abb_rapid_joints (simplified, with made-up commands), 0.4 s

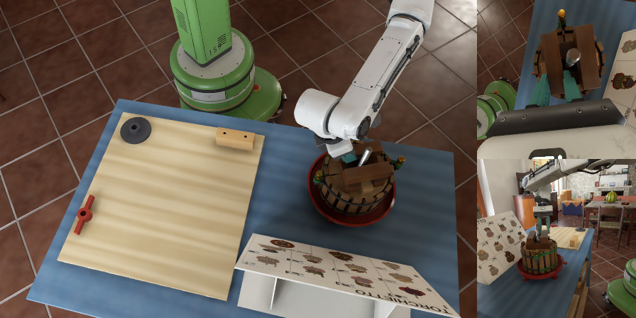R joints -9 89 105 85 -72 -95 43, 804 -197 204, 22 39 -89, 86 -51 -1, 29. Torso joints 483. Base. Camera 999 -658 1014, -39 27 -88, 65 76 -5
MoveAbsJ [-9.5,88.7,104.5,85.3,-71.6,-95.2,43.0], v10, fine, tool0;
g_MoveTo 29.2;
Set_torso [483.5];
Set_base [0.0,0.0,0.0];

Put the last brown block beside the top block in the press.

MoveAbsJ [-9.3,88.7,104.6,85.4,-71.6,-95.4,42.9], v10, fine, tool0;
g_MoveTo 44.6;
